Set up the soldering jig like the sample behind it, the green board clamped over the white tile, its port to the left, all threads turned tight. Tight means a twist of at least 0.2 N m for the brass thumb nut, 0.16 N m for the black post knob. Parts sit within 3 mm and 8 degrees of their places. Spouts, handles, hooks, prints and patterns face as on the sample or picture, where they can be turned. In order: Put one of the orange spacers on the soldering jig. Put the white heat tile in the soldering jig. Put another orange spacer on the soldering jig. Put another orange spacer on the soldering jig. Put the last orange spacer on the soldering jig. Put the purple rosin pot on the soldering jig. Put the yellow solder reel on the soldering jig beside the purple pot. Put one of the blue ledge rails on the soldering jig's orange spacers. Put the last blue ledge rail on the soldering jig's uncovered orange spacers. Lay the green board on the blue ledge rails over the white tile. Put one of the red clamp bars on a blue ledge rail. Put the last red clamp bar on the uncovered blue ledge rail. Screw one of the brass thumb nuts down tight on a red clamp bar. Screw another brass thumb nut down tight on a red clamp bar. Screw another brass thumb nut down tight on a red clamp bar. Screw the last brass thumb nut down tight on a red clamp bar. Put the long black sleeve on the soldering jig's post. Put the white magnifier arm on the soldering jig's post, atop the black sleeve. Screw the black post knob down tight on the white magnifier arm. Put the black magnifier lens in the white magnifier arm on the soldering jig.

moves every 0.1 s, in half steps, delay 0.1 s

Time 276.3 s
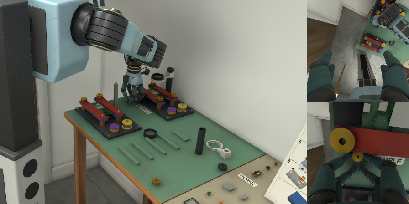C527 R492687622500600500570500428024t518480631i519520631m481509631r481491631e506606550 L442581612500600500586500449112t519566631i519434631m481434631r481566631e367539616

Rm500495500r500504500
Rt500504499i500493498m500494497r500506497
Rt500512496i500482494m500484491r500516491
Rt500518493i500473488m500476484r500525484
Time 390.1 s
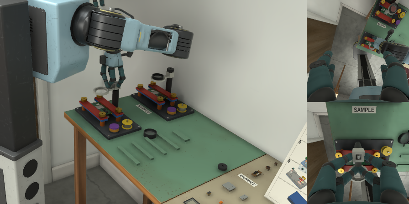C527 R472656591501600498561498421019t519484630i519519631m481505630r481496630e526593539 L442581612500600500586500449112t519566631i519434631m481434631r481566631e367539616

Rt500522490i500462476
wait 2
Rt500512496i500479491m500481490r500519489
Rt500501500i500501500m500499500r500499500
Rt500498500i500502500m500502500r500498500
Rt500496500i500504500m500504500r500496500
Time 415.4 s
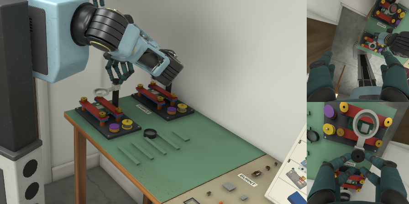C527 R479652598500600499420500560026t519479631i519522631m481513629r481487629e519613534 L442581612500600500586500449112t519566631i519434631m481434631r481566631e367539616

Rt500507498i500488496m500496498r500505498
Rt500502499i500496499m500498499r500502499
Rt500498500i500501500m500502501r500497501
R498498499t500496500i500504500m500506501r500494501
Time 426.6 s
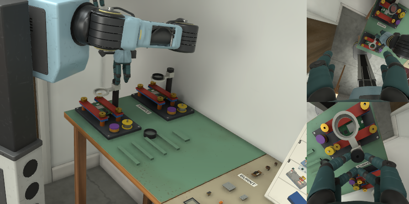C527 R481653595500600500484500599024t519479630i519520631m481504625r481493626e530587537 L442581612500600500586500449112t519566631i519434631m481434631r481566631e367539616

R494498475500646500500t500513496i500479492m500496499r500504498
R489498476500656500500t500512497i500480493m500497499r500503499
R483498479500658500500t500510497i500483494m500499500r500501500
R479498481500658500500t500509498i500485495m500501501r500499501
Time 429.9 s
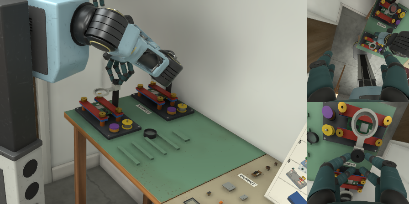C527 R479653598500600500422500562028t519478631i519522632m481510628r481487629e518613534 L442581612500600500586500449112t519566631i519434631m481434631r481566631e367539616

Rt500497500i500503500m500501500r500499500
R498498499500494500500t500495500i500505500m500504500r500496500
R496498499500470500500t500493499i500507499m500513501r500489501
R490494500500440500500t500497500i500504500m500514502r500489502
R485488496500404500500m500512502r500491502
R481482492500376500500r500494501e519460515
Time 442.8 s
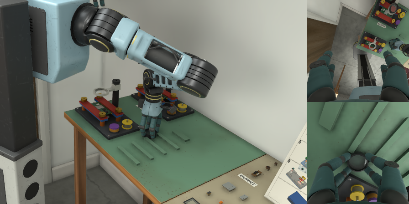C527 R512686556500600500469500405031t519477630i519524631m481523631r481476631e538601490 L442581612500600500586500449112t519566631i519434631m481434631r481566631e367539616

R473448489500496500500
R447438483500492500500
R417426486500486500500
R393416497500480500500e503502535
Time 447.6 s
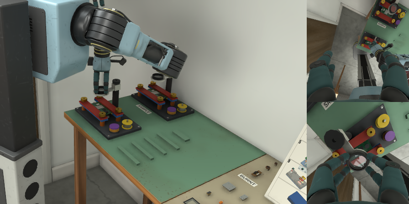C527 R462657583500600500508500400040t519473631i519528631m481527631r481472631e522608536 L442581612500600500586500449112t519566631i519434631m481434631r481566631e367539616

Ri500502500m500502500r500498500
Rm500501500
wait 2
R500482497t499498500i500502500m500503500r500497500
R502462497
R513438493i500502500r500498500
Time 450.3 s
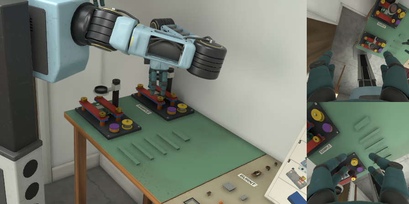C527 R515643560500600500508500400049t518467630i519532631m481533631r481467631e542586489 L442581612500600500586500449112t519566631i519434631m481434631r481566631e367539616

R496498499
hold
hold
R497500500
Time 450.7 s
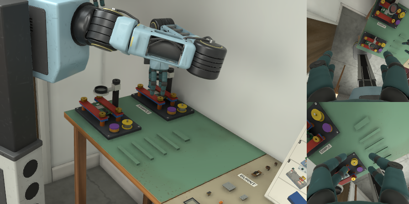C527 R515643560500600500508500400049t518467630i519532631m481533631r481467631e542586489 L442581612500600500586500449112t519566631i519434631m481434631r481566631e367539616

hold
hold
hold
hold
hold
hold
R498498499
done
